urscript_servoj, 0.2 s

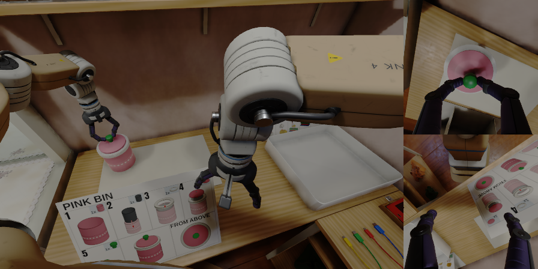R joints 111 -15 -91 90 -83 20 106, 282 31 303, 0 0 -100, 0 100 0, 126, tips 0 -74 146, 0 74 147. L joints 101 48 -132 48 -68 27 -117, 424 563 189, 0 0 -100, 86 -50 0, 21, tips 0 18 144, 0 -20 145. Torso joints 589. Base. Camera 94 29 682, 67 23 -70, 32 -95 0
servoj([1.9374, -0.2697, -1.5919, 1.5685, -1.4512, 0.3467, 1.8544]) # right
rq_move(0) # right
set_thumb([0.000, -0.074, 0.146]) # right
set_index([0.000, 0.074, 0.147]) # right
servoj([1.7596, 0.8322, -2.2971, 0.8429, -1.1894, 0.4784, -2.0408]) # left
rq_move(212) # left
set_thumb([0.000, 0.018, 0.144]) # left
set_index([0.000, -0.020, 0.145]) # left
set_torso([0.589])
set_base([0.000, 0.000, 0.0000])

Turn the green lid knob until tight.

servoj([1.9406, -0.2676, -1.5885, 1.5709, -1.4532, 0.3486, 1.8558]) # right
servoj([1.7535, 0.8439, -2.2594, 0.8455, -1.2080, 0.4515, -1.9368]) # left
rq_move(243) # left
set_thumb([0.000, -0.015, 0.125]) # left
set_index([0.000, 0.028, 0.112]) # left
set_base([0.000, 0.000, 0.0005])
